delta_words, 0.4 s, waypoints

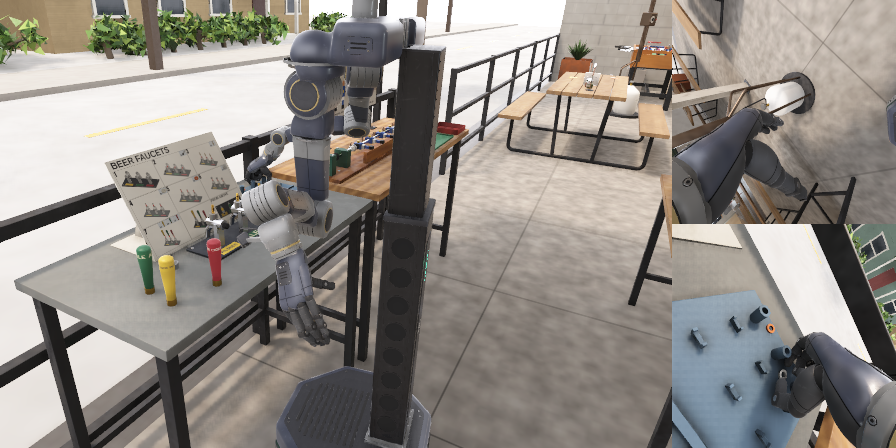R -282 678 1817, 10 98 19, -99 7 16, 10, tips 17 29 107, 18 65 108, 6 43 74, -10 41 66, -21 39 60. L -11 544 778, 68 69 23, 21 -49 84, 96, tips 15 12 123, 21 -106 124, 4 -106 125, -13 -107 122, -28 -104 102. Base. Camera 682, 1 42 91, 100 -3 0

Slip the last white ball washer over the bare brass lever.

R right 0 tipright 1 close 7t500505499i500495500m500500500r500500499l499500499 L near 1 B500500500
